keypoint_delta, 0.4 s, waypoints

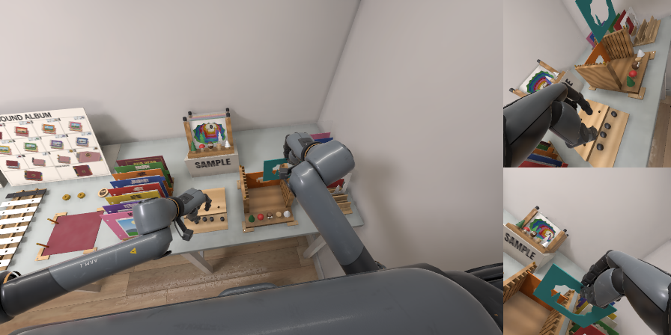R 117 486 376, -3 98 21, -16 -22 96, 0, tips 17 41 122, 24 53 124, 6 52 124, -13 42 57. L -170 639 264, 1 100 0, -45 0 -89, 12, tips 17 -26 123, 25 -67 124, 6 -43 74, -13 -40 66. Base. Head -8 55. Camera 777, 0 82 57, 100 0 0

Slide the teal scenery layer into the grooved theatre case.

R444508497497500499497500499t506534480i498480490m500483489r500500500 L500500500t500500500i500500500m500500500r500500499 B500500500
